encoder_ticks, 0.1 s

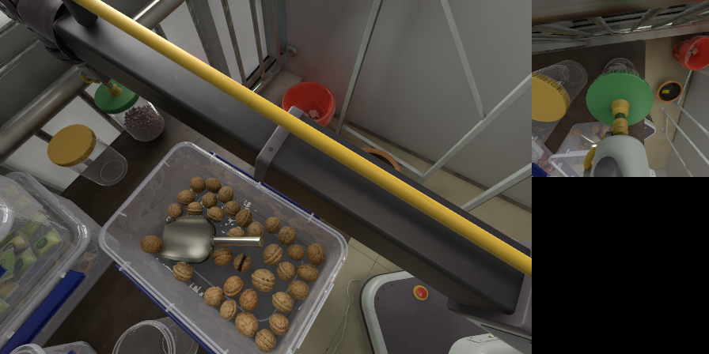R joints -49 103 277 273 0 -103 -3, 708 755 900, 0 0 -100, 79 -61 0, 0. Torso joints 357. Camera 293 472 1279, 40 3 -91, -16 -98 -10
1491,3223,277,273,2047,871,2012,0,357

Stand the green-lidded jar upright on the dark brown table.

1490,3213,276,272,2047,882,2014,0,357
